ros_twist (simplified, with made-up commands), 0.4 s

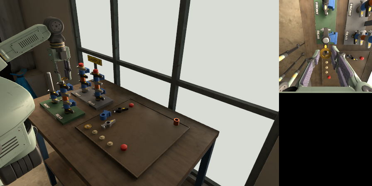R 646 180 1078, 0 -1 -100, 94 -35 0, 34. Base. Camera 0 -486 1443, 82 32 -47, 37 -93 2

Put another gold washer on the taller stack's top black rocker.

twist: {linear: {x: 0.026, y: 0.065, z: -0.004}, angular: {x: 0.00, y: 0.00, z: 0.00}}
gripper: {position: 0.031}
cmd_vel: {linear: {x: 0.000, y: 0.000}, angular: {z: 0.000}}
